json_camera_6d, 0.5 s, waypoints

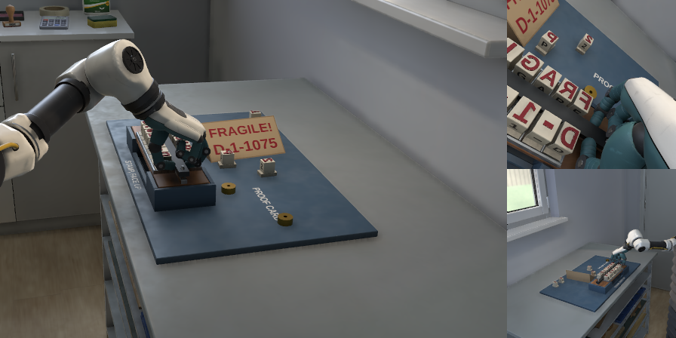R -126 5 1166, -5 91 41, 95 -9 31, 6, tips 18 32 107, 18 61 108, 7 45 63, -10 42 56, -22 42 51. Base. Camera 548, 5 -91 -41
{"arm": {"position": [-0.126, 0.005, 1.166], "rotation": [-0.315, -0.405, 0.859, 0.948, -0.087, 0.306], "gripper": 0.006, "thumb": [0.018, 0.032, 0.107], "index": [0.018, 0.061, 0.108], "middle": [0.007, 0.045, 0.063], "ring": [-0.010, 0.042, 0.056], "little": [-0.022, 0.042, 0.051]}, "base": [0.000, 0.000, 0.000]}

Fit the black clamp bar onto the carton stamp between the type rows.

{"arm": {"position": [-0.127, 0.011, 1.168], "rotation": [-0.314, -0.404, 0.859, 0.948, -0.087, 0.306], "gripper": 0.005, "thumb": [0.018, 0.032, 0.106], "index": [0.018, 0.060, 0.107], "middle": [0.007, 0.044, 0.063], "ring": [-0.010, 0.042, 0.056], "little": [-0.021, 0.041, 0.051]}, "base": [0.000, 0.000, 0.000]}
